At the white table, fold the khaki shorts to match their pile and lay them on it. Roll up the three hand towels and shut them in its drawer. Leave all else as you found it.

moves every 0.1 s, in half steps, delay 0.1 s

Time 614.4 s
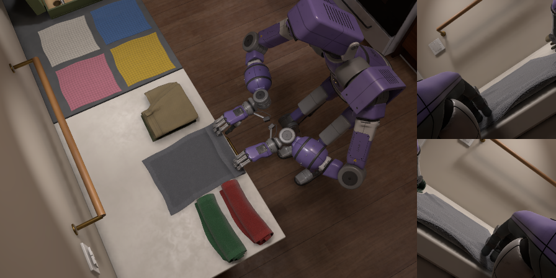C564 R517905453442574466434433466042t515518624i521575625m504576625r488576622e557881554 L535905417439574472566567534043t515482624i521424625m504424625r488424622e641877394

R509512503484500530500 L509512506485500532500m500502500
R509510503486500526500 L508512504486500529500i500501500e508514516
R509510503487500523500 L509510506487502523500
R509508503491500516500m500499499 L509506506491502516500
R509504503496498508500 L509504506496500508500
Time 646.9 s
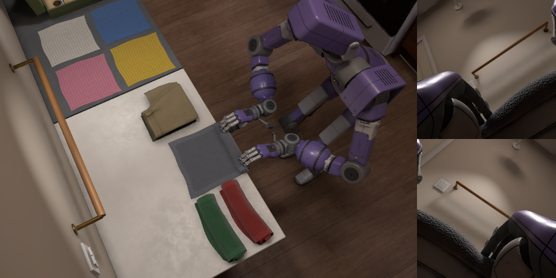C564 R520903454421542455462409481026t515527624i521569626m504566626r488567622e560884553 L538903419418542460537591519026t515473625i521432626m504433626r488433622e646883401

R497496499t500504500i500493500m500494500r500494500 L498498501t500495500i500506500m500506500r500505500
R500496500t500504500i500493500m500494500r500494500 L500496500502500499500t500496500i500507500m500506500r500506500
R500496500502500499500t499504500i500494500m500493499r500494500 L500496500503500498500t500496500i500507499m500507499r500506500
R500496500501500497500t499505500i500492499m500493499r500494499 L500498500t500495500i500508499m500507499r500506499
R500496500501500497500t500506500i500492499m500493499r500493499 L500498500501500497500t500495500i500508499m500507499r500507499
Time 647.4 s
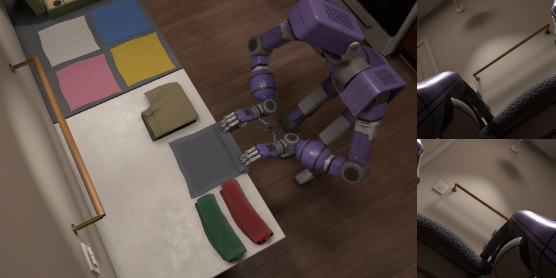C564 R520902454421542455462409481016t515530625i521563626m504559626r488560622e560883553 L538902419418542461537591520014t515468625i521439626m504440626r488440622e646883401

R500496500t500507499i500492499m500493499r500494499 L500498500501500497500t500494499m500507499r500506499
R500496500502500496500t500503499i500491499m500493499r500494500 L502496499502500496500t500492499i499503499m500508499r500506500
R500496500504500492500i500497499m500492499r500495500 L502496499504500492500t500497499m500508499r500506500
R500496500505500489500m500492499r500494500 L503498501507500488500t500491498i499507498m501504498r500507499
R501496502507500488500t501507498i500495498m501496498r500493499 L501498502507500488500t501480494i499514496m501507496
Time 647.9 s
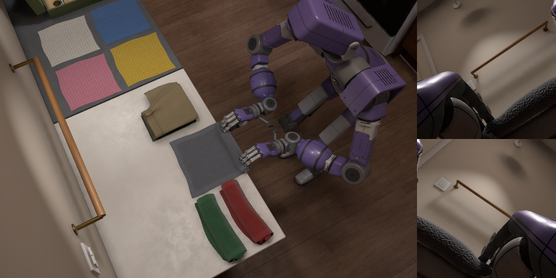C564 R520901454424549457456413478013t514528625i521559626m503553627r487552623e559883554 L538901420421549462543587522011t515469626i521441626m504444627r487447623e647882400

R501496502507500488500t502517496i499488497m501495497 L501498502507500488500t503469488i499519493m501510494
Rt503527492i499484495m501492495 L500498500504500492500t503467486i499520492m501511494r501506497
R500500500501500497500t504533487i499481492m501490494
Ri499481492m501489494
Rt504531487m501488494
